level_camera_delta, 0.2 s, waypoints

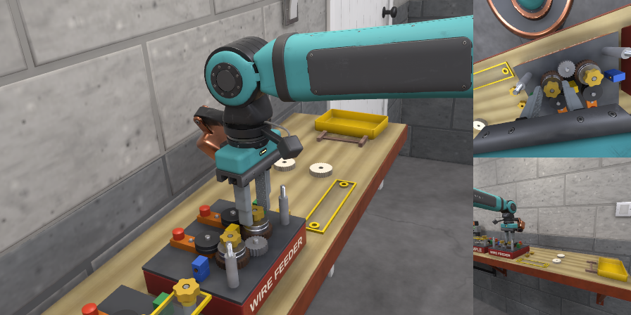R -5 373 601, 0 100 0, -59 0 -81, 40. Camera 1350, -4 42 91, 100 9 0

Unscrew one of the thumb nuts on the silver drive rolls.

R500500500500567500500
